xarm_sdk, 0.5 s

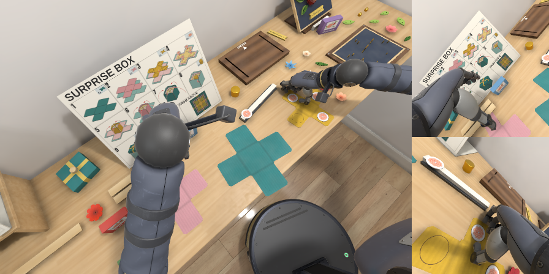R 582 -87 0, 0 0 -100, 90 44 0, 31, tips 16 15 107, 16 79 108, 6 44 73, -10 41 62, -21 39 58. L 492 362 216, 0 0 -100, -100 0 0, 96, tips 15 12 123, 21 -106 124, 4 -106 125, -13 -107 122, -28 -104 102. Base. Camera 263 346 653, 40 -9 -91, -36 -93 -6
right.set_servo_cartesian([581.7, -87.4, -0.2, -179.9, 0.1, 116.3])
right.set_gripper_position(277)
right.move_thumb(15.8, 15.1, 107.3)
right.move_index(15.7, 79.0, 108.4)
right.move_middle(6.4, 43.7, 72.8)
right.move_ring(-10.0, 41.4, 62.2)
right.move_little(-21.4, 39.4, 57.8)
left.set_servo_cartesian([492.5, 361.6, 215.9, 180.0, 0.0, -90.0])
left.set_gripper_position(850)
left.move_thumb(15.1, 12.0, 123.1)
left.move_index(21.1, -105.7, 124.2)
left.move_middle(4.0, -106.2, 125.3)
left.move_ring(-12.5, -106.9, 121.5)
left.move_little(-28.1, -104.4, 102.2)
base.move(0.0, 0.0, 0.0)

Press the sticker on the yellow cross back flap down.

right.set_servo_cartesian([555.2, -97.6, 4.8, -174.8, 0.3, 116.3])
right.set_gripper_position(282)
right.move_thumb(16.1, 15.2, 107.3)
right.move_index(15.9, 79.6, 108.4)
right.move_middle(6.4, 43.7, 74.0)
right.move_ring(-10.0, 40.3, 65.2)
right.move_little(-21.4, 39.5, 58.9)
left.set_servo_cartesian([492.3, 361.5, 216.1, 180.0, 0.0, -90.0])
